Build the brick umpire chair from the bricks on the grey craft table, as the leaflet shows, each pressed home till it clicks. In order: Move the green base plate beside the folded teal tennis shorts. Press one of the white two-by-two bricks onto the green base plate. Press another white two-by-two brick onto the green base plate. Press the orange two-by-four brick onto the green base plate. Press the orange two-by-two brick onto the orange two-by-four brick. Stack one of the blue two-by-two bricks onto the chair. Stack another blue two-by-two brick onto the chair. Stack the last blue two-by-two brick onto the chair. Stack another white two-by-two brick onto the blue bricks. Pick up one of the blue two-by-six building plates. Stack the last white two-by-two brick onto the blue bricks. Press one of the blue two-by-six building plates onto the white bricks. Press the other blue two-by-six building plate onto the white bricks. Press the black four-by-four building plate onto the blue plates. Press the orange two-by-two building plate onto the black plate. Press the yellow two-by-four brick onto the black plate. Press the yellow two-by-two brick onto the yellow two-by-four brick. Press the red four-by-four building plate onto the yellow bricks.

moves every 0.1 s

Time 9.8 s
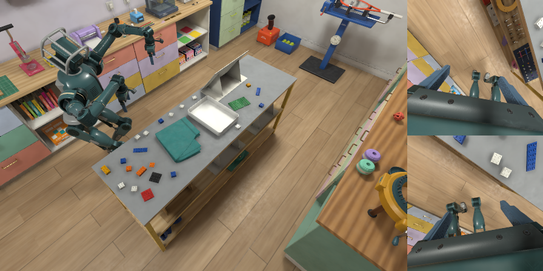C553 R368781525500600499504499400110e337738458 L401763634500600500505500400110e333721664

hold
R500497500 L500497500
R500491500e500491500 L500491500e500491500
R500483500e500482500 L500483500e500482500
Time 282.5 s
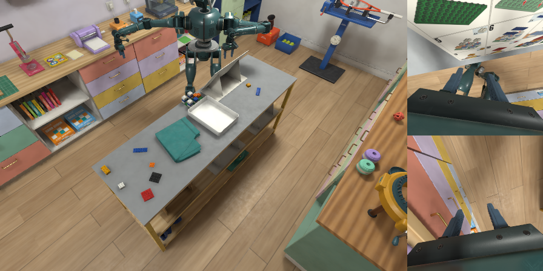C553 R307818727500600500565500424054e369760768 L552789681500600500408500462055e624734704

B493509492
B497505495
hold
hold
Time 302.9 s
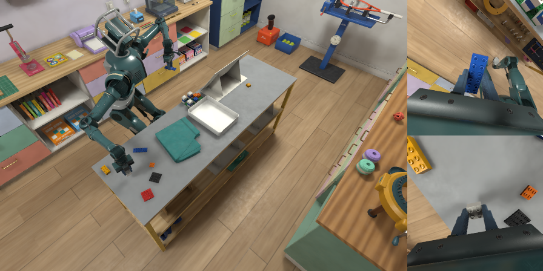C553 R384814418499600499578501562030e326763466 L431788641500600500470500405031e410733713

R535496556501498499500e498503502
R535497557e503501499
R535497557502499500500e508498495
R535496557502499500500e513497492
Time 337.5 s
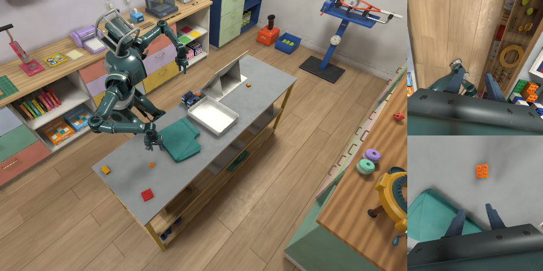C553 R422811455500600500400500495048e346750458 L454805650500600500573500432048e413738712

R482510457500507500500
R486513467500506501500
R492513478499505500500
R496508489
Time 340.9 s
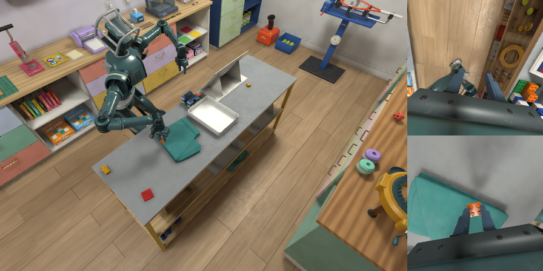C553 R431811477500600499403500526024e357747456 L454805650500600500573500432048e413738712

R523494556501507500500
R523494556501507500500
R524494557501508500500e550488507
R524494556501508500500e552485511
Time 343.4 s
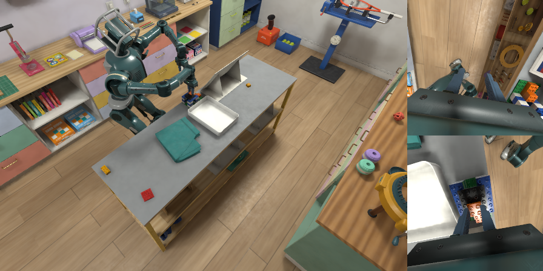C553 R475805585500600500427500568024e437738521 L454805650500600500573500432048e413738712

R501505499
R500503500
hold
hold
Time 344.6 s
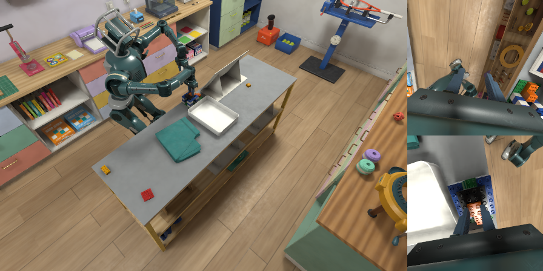C553 R475807585500600498427501569024e438739522 L454805650500600500573500432048e413738712

R500508500
R500510500500500500500
R500511500
R500510500
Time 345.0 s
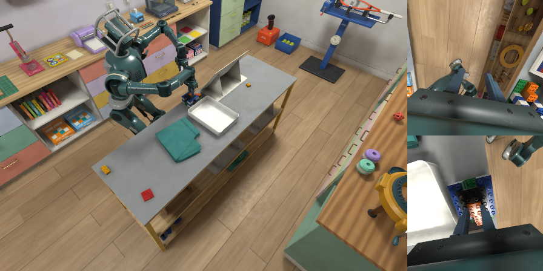C553 R475808585501600498427502569024e438740522 L454805650500600500573500432048e413738712

hold
hold
R500505500
R500501500500500501513
R500500500
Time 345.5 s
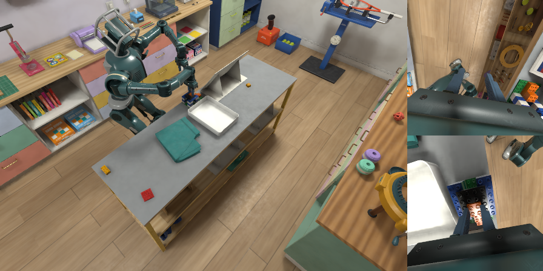C553 R475808585501600498427502568028e438740522 L454805650500600500573500432048e413738712

hold
hold
R499498499
R499489497501503500500e498492494
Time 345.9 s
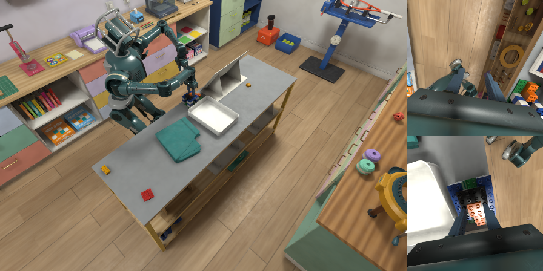C553 R475807585500600498427501568037e438740522 L454805650500600500573500432048e413738712

R497481492502507500500e496486488
R490481474502514500500
R483486455501520500500
R479493445500524501500
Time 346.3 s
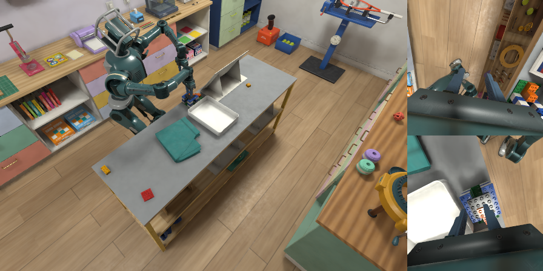C553 R472801577500600500439500579037e434734509 L454805650500600499574500432048e413738712

R477499441500526501540
R477503440500526501540
R476504438499526501540
R476505438499527501539e459501453
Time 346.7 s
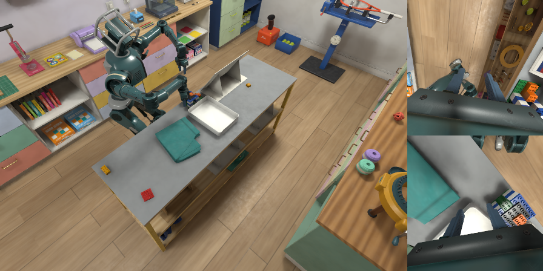C553 R461800547500600500479500598056e420733485 L454805650500600499573500432048e413738712

R476505439500527501500e455503457
R475505439500526501500e450505460
R473506440499526500500
R471505442499526500500
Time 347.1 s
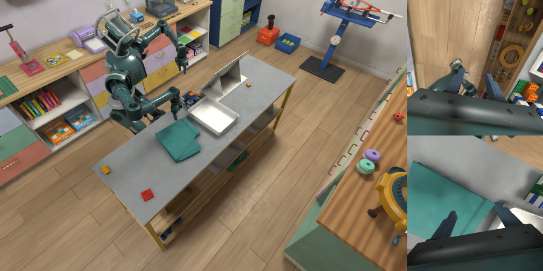C553 R450803520501600500519500598086e398736467 L454805650500600499573500432048e413738712

R469504443500526501500
R467505445500526501500
R465505446499526501500
R461505448499526501500
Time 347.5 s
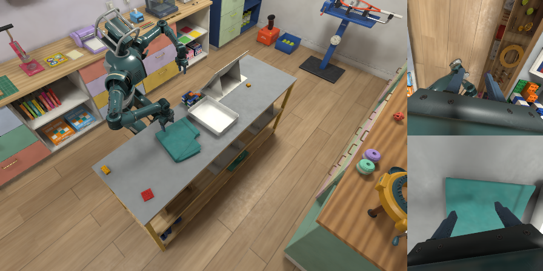C553 R436805495500600500557500582086e371743457 L454805650500600499573500432048e413738712

R460505451500525500500
R457505452499526500500e437521506
R454505454499526501500e441524512
R452505457500526501500e443521517
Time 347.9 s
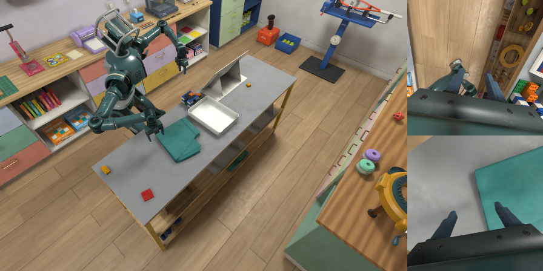C553 R417807474500600500584500554086e343753459 L454805650500600499573500432048e413738712

R450505458500526500500e446518522
R448504460499526500500e450516526
R447504463499526501500e457513527
R446505465500526501500e461509528
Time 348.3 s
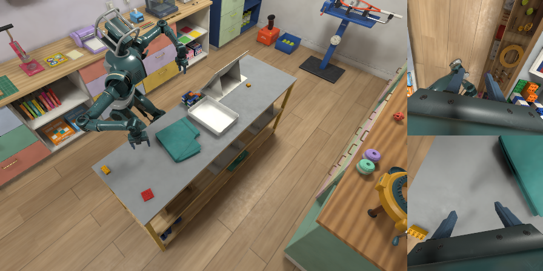C553 R394809456500600500599500517086e320760469 L454805650500600499573500432048e413738712

R444505466500526500500e466509529
R444504467499526500500e470505528
R443505468500526501500e475492523
R444505468500526501500e479489520
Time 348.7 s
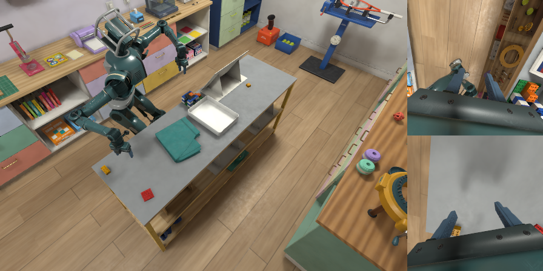C553 R369811441500600501597500476086e306761481 L454805650500600500573500432048e413738712

R446505468499525500500e485496517
R450506470499524500500e490499512
R456508474500521501500e494502508
R466512481500517501500
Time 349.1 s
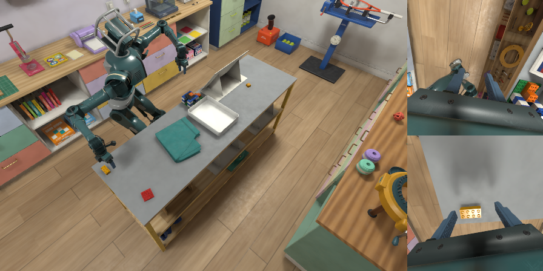C553 R347814428500600501582500443086e301760487 L454805650500600500573500432048e413738712

R477514487499512500500
R489509494499506500500
R498503498
hold
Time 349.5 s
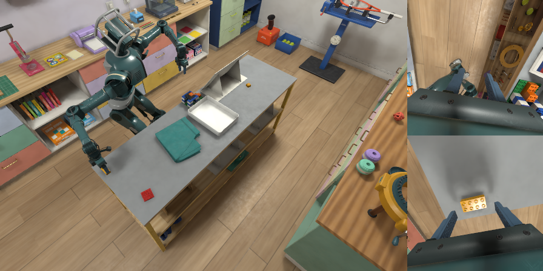C553 R341818425500600500575500434086e300761488 L454805650500600500573500432048e413738712

R501500500
hold
hold
R499505503
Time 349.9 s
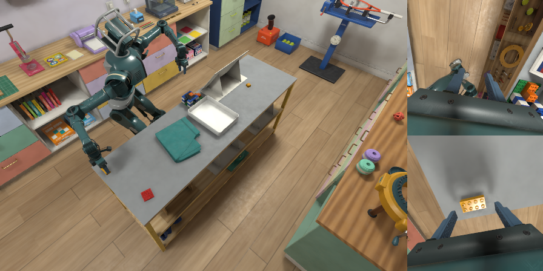C553 R341818425500600500575500434086e300761488 L454805650500600500574500432048e413738712

R499510505
R499510503
R500508501
R500511500
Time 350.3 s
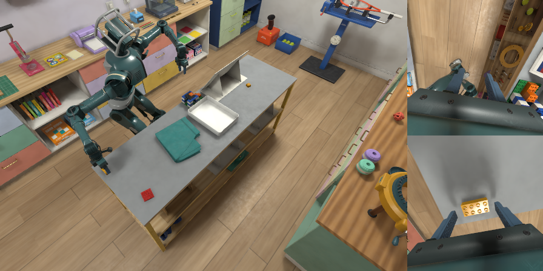C553 R341823426500600500575500434086e300762489 L454805650500600500573500432048e413738712

R500514500
R500511500e502507500
R500506500
hold
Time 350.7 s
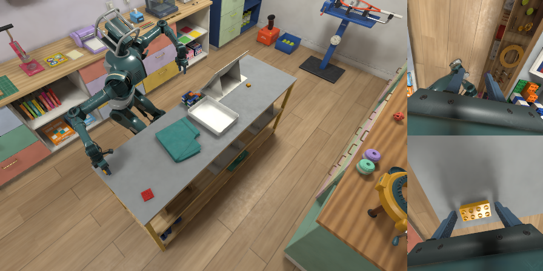C553 R341827426500600500575500434086e301765489 L454805650500600500573500432048e413738712

hold
R500500500500501500468
hold
R500500500500500500500
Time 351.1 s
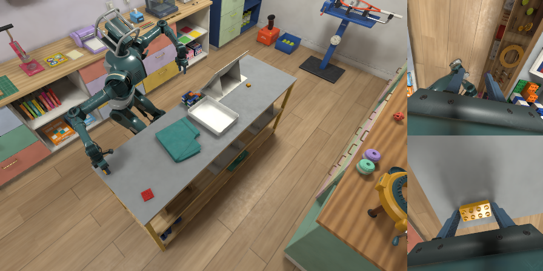C553 R341827426500600500574500433066e300765489 L454805650500600500573500432048e413738712

hold
hold
hold
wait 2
R500492500500499500500
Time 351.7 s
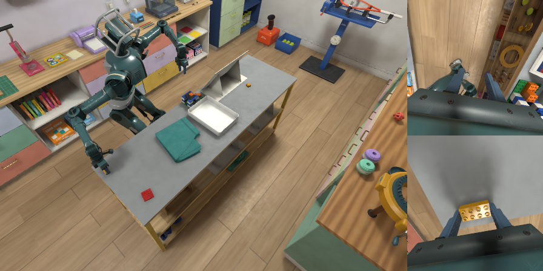C553 R341826426500600500575500433062e300765489 L454805650500600500573500432048e413738712

R503483502500497500500
R515476512500489500500
R529474524500480500500e498491500
R539479532500476500500e500496499
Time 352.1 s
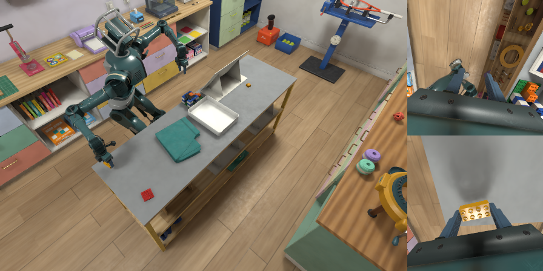C553 R347817431500600499585500447062e299761489 L454805650500600500573500432048e413738712

R544487536501474500500e503498495
R547492538501473500500e506496490
R548495540501473500500e511498485
R548495539500474500500e515498481
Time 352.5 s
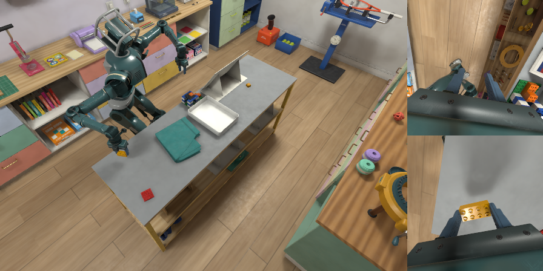C553 R370812450500600500599500490062e302760485 L454805650500600500573500432048e413738712

R548495539500473500500e519498477
R546495539501474500500e526497473
R546495540501474499500e532496471
R546495541501473499500e538493469
